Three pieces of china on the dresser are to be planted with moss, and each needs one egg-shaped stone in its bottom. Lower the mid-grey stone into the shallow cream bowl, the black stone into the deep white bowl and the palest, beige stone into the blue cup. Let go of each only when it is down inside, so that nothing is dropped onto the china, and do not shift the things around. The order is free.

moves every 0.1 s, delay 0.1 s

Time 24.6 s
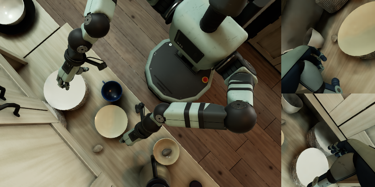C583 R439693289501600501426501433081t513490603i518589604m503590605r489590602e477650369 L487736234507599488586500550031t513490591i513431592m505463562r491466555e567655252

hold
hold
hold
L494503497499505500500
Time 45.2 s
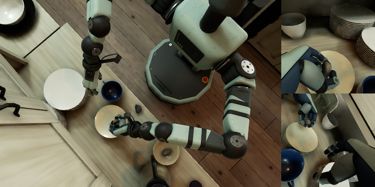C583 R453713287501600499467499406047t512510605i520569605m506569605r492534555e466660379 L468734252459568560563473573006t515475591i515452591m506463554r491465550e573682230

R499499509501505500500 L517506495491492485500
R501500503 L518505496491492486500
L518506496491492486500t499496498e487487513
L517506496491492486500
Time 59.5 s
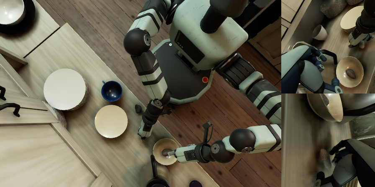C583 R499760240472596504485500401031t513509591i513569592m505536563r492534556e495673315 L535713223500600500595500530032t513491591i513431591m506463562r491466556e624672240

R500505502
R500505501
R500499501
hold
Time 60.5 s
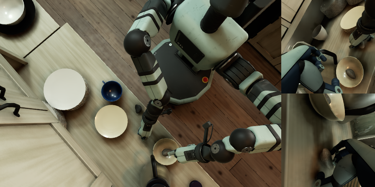C583 R499761240472596504485500401030t513510591i513568592m505536563r492534556e495674315 L535713223500600500595500530032t513491591i513431591m506463562r491466556e624672240

Ri501495500
R500500501t501504500i501495500
Rt500504500i500495500
Ri500495500
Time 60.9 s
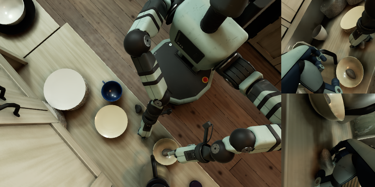C583 R499761240472596504485500401023t513514591i514563592m505536563r492534556e495674315 L535713223500600500595500530032t513491591i513431591m506463562r491466556e624672240

Rt500503500i500495500
R500501502i501495500
Rt501503500i501495500
Rt500499499i500499499r500500499
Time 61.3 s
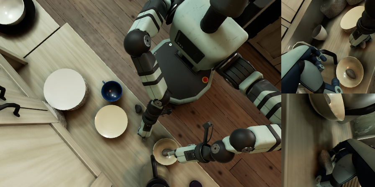C583 R499761240472596504485499401017t513517591i514558592m505536563r492534556e495674315 L535713223500600500595500530032t513491591i513431591m506463562r491466556e624672240

Rt500502499i500497499m500500498r500500498
Rm500500497r500500497
Rt501504499i501496499
R501501502i501495499m500500497r500500498
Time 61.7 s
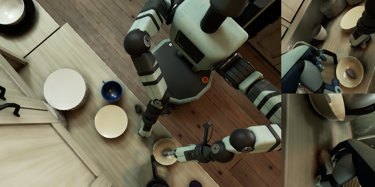C583 R499761240472596504485500401016t513518590i514557591m505536560r492534554e495674315 L535713223500600500595500530032t513491591i513431591m506463562r491466556e624672240

Rr500500498
Rm500500497r500500498
Rr500500498
Rm500500497r500500498
hold
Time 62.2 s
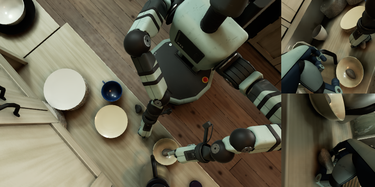C583 R499762240472596504485499401015t514519590i514557591m505536556r492534551e495674315 L535713223500600500595500530032t513491591i513431591m506463562r491466556e624672240

hold
Rt499502500m500501499r500501499 Lt501501504i500497505m499501505
Lt502507510i502490512m499495522
R500501501 Lt500513512i505484512m499474538
R500501501 Lt500517508i504485506m501452535
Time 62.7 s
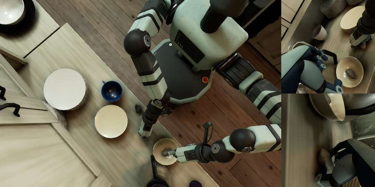C583 R499761240472596504485500401015t514520590i514557591m505537554r492535549e495674315 L535713223500600500595500530041t514495598i514422601m503462578r491466556e624672240

Lt501513502m502457519
Lt499505500i502498500m500473503
Lt499502499i502500500m500488499
Rt501503499i501496499r500501499 Li502500500
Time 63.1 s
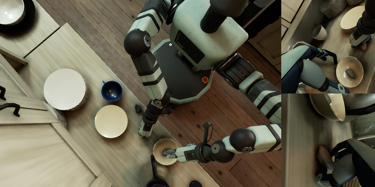C583 R499762240472596504485500401012t513521590i515554590m505537554r492535549e495674315 L535713223500600500595500530081t513510603i519411604m506414605r491466556e624672240

hold
Ri500497500 Li501500500
Rt501502500i500497500
Rt500502500i500497500
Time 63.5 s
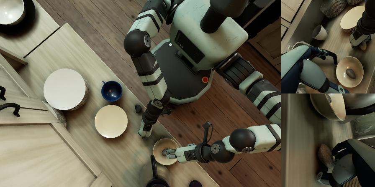C583 R499762240472596504485500401008t514523589i515551590m505537554r492536548e495674315 L535713223500600500595500530081t513510603i520411604m505411605r491466556e624672240

Rt500502500i500497500
Rt500503500i500497500
hold
Rt500503500i500497500
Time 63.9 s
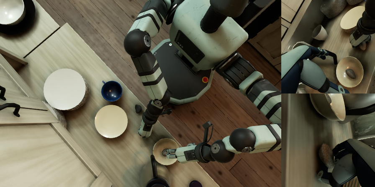C583 R499762240472596504485500401005t514525590i515548590m505537554r492536548e495674315 L535713223500600500595500530081t513510603i520411604m505411605r491466556e624672240

hold
Rt501503499
Rt501504499i501497499
Lt500497501i500503501m500502500
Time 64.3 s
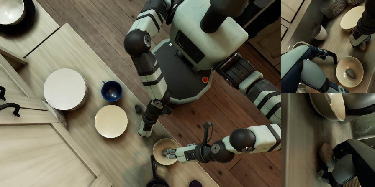C583 R499762240472596504485500401003t514526590i516547590m505537554r492536548e495674315 L535713223500600500595500530081t513510603i520411604m505411605r491466556e624672240

R500495501 L497499503500502501500t500489502i500508502m500506501
R500488502 L494499506500504501500t500486502i500511501m500509501
R499484502499500498500t500503499i500497500 L491498508500506502500t500486501i500511500m500510500e495505494
R499484503498501496500 L488498510500508503500t500488500i500510500m500510500e493508491
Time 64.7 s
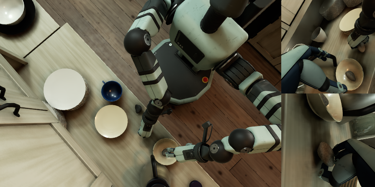C583 R499758240473596504485500401000t515529589i516545590m505537554r492536548e494672316 L532713224499600501597501525064t513497605i520423606m505420605r491466556e623672239

R497486504497503492500t500503499 L487498510500509503500t500490500i500509500m500511500e492508491
R496488505495504487500t500501500 L486498511500509503500t500496500i500504500m500511500e492505493
R496489506493504484500t500501500i500499500m500500501r500500501 L486498511501509503500t500497500i500504500m500505500
R495488507493504484500t500502500i500498500 L486498512501510503500t500501500i500501500
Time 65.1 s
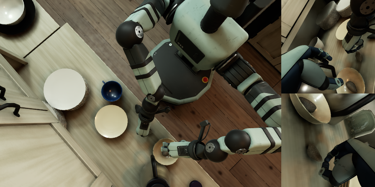C583 R498753241490599498480496402000t515531589i516543590m505537554r492536548e485670323 L526712228494600502599505511045t513489605i520430606m505432605r491466556e620674236

R496491506495503489500t500499502i500501502m500499508r500498507 L490499509500507502500t500496500i500502500m500501500r500500499
R499496503498502495500t500503502i500500501r500498507 Lt500499500i500502500m500502500r501500500
Rt500504501m500500506 Lt500498500
Rt500505500 L501499501t500494499i500504499m500504499r500499498
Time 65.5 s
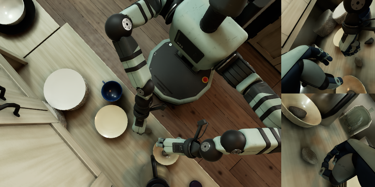C583 R498751242500600494476494403000t515533591i516543592m505536562r492534555e480670327 L523712230493600502600507505042t513487605i520433606m505433605r492466555e619674235

Rt500501499i500498499 Lt499500500i500501500m500501500r499500500
Rt500502498i500496498m500500498r500500498
Rt500500499i500498499 Lt500503500r500500501
Rt499492503i499509501m500500499r500500499
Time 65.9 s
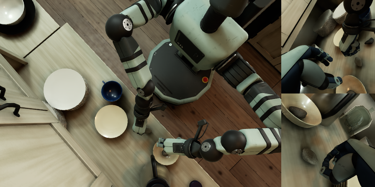C583 R498751242500600494476494403000t515533590i516543592m505536561r492534554e480670327 L523712231493600502600507505040t512486605i520434606m505435605r491466555e618674235

Rt498481502i497521501m500500501r500500501
Rt497479500i497524499m500500502r500500502 Li500501500
Rt499484499i498517499
Rt499492499
